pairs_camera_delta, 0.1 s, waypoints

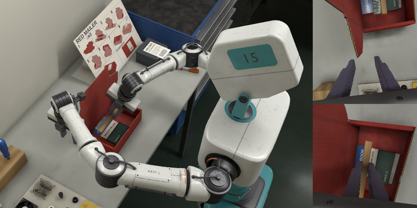R -179 43 1718, -36 46 81, 81 58 2, 15. L -331 127 1575, -9 51 85, 87 45 -19, 45. Base. Camera 1477, 6 -63 -78

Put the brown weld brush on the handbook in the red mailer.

R: position x=-6 y=+8 z=+14 rotation rx=-0.1 ry=-0.1 rz=+0.0 grip=-5 | L: position x=+0 y=+0 z=+0 rotation rx=+0.2 ry=+0.4 rz=+0.3 | base forward=+0 left=+0 turn_left=-0.1
